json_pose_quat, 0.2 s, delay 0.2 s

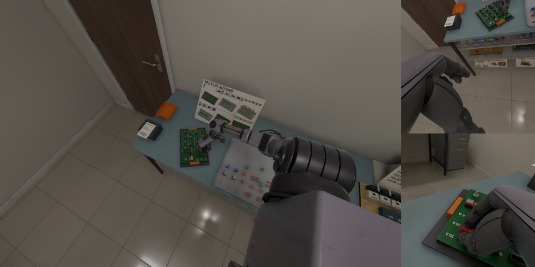R 325 -396 39, -20 36 -91, 82 57 5, 0, tips 18 43 123, 21 57 126, 5 52 124, -12 43 56, -28 41 51. L 347 279 370, -23 8 -97, -55 81 20, 96, tips 15 12 123, 26 -105 124, 5 -106 125, -16 -106 122, -40 -102 103. Base. Head -64 60. Camera 189 -60 935, 22 -45 -87, -90 -44 0
{"right": {"position": [0.325, -0.396, 0.039], "rotation": [0.175, -0.451, -0.867, -0.119], "gripper": 0.000, "thumb": [0.018, 0.043, 0.123], "index": [0.021, 0.057, 0.126], "middle": [0.005, 0.052, 0.124], "ring": [-0.012, 0.043, 0.056], "little": [-0.028, 0.041, 0.051]}, "left": {"position": [0.347, 0.279, 0.370], "rotation": [0.100, 0.297, -0.947, -0.073], "gripper": 0.096, "thumb": [0.015, 0.012, 0.123], "index": [0.026, -0.105, 0.124], "middle": [0.005, -0.106, 0.125], "ring": [-0.016, -0.106, 0.122], "little": [-0.040, -0.102, 0.103]}, "base": [0.000, 0.000, 0.000], "head": [-1.118, 1.049]}

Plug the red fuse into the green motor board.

{"right": {"position": [0.322, -0.395, 0.057], "rotation": [0.177, -0.451, -0.867, -0.118], "thumb": [0.017, 0.049, 0.121], "index": [0.020, 0.050, 0.124], "middle": [0.005, 0.048, 0.122], "ring": [-0.012, 0.044, 0.054], "little": [-0.028, 0.042, 0.049]}, "left": {"position": [0.346, 0.280, 0.370]}}
